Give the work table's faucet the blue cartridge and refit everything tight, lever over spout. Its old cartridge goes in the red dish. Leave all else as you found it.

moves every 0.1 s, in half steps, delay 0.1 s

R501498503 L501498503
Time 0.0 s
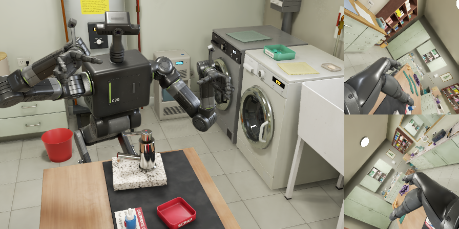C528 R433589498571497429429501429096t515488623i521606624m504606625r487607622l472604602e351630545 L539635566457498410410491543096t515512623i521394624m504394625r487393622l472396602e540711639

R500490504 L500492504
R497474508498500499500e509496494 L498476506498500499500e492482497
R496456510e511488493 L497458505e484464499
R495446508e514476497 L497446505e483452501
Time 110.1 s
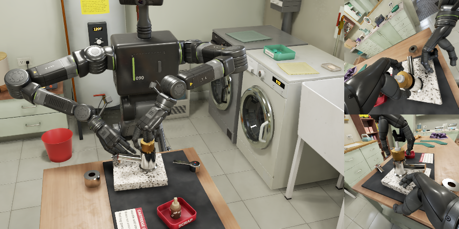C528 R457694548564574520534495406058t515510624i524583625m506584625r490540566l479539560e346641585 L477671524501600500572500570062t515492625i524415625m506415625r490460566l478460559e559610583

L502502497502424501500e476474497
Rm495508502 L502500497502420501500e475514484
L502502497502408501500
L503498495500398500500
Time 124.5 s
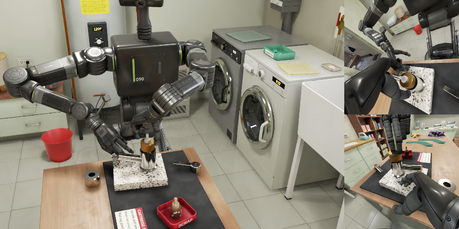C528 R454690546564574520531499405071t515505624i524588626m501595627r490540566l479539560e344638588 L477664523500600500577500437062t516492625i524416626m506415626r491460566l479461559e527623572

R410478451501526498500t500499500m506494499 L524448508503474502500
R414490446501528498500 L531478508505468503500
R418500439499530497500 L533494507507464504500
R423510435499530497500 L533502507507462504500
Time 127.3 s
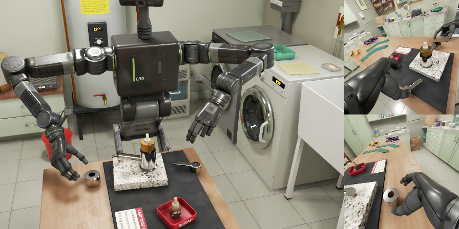C528 R416693514570571487482500402075t515502625i524592625m506593626r490540566l479539560e339632600 L520670532466594504538510592058t515490625i524417626m506417626r490460566l479461560e595620614

L537536509507462507500
L537534509507462507500
L534534510506464509500
L531534508505464510500
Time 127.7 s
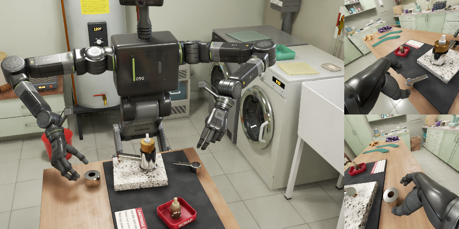C528 R416693514570571487482500402075t515502625i524592625m506593626r490540566l479539560e339632600 L528677533461592498511507599058t515490625i524417626m506417626r490460566l479461560e598620619

L525530506504464512500
L518530505502464515500
L512528503500466519500
L506528502498470522500
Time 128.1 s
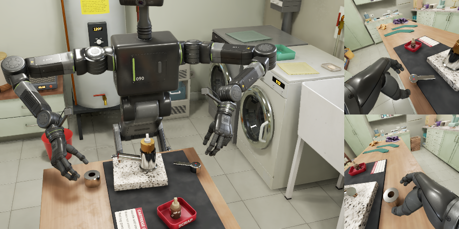C528 R416693514570571487482500402075t515502625i524592625m506593626r490540566l479539560e339632600 L533685534453587488481503598058t515490625i524417626m506417626r490460566l479461560e601628624

L501524498495472523500
L495522497493472526500
R502498501 L490520496493474526500
L490518496495478523500
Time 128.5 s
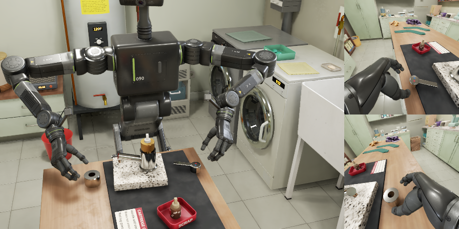C528 R416693514570571487482500402075t515502625i524592625m506593626r490540566l479539560e339632600 L532689533443579476463502593058t515490625i524417626m506417626r490460566l479461560e601636626

L494512498495484516500
hold
hold
hold
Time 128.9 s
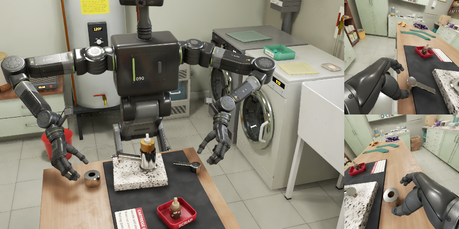C528 R416693514569571487482500402075t515502625i524592625m506593626r490540566l479539560e339632599 L531692532438571467453500588058t515490625i524417626m506417626r490460566l479461560e601643628

hold
hold
R501498498 L499498502
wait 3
L492508497
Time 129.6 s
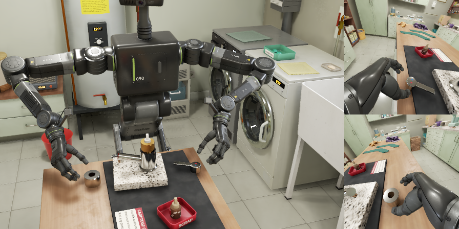C528 R416693514570571487482500402075t515502625i524592625m506593626r490540566l479539560e339632599 L530692533438571467453500588058t515490625i524417626m506417626r490460566l479461560e601643628

L483518494500498500500e493510481
R502500501 L472528487
L467534484500498500500t500498500i500503500m500503500
L471532486t500495500i500505500m500505500
